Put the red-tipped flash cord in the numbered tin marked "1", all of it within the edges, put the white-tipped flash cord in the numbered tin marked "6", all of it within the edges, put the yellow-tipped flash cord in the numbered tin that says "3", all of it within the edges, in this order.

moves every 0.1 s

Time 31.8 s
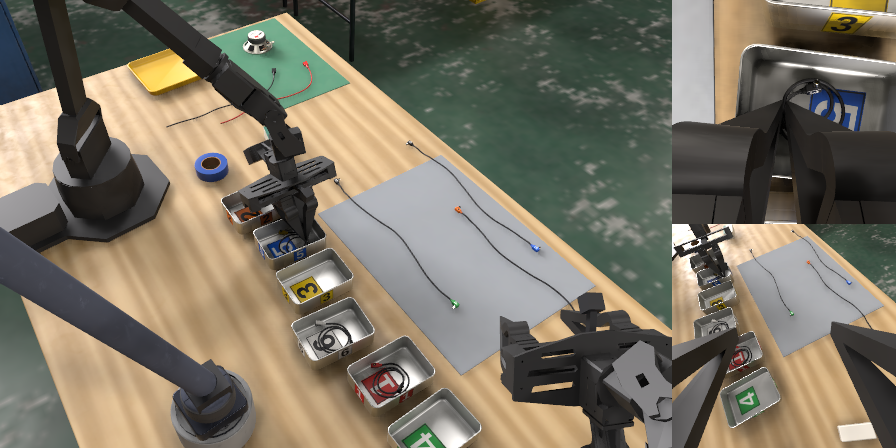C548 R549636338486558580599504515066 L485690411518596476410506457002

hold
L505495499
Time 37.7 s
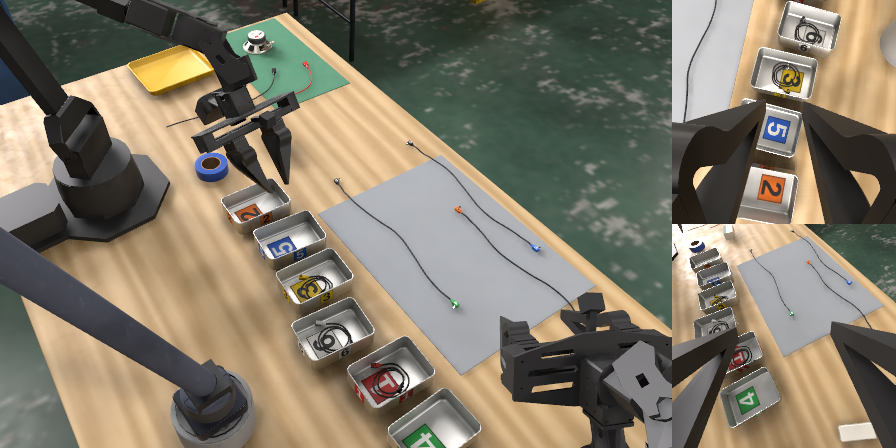C548 R549636338486559580599504515066 L478655404536586463419509442026

hold
hold
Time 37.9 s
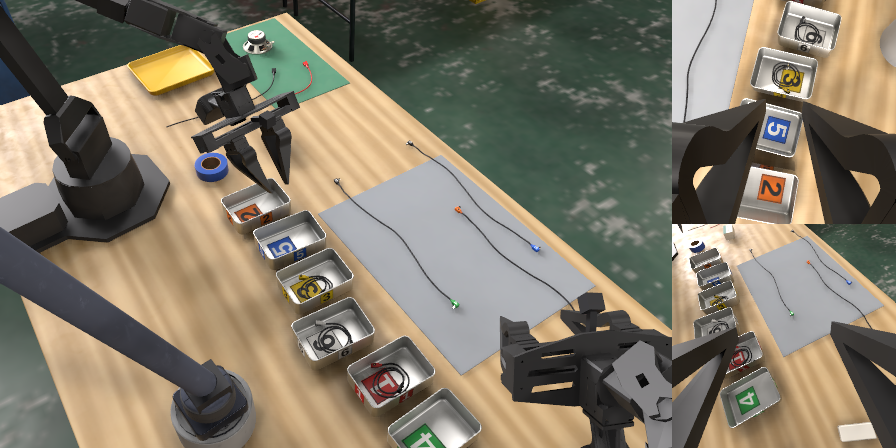C548 R549636338486559580599504515066 L478655404536586463419509442026

hold
hold
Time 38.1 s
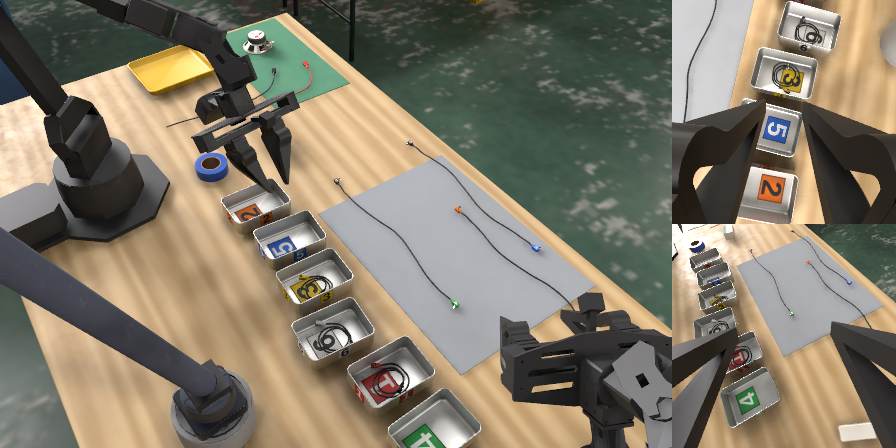C548 R549636338486559580599504515066 L478655404536586463419509442026

done
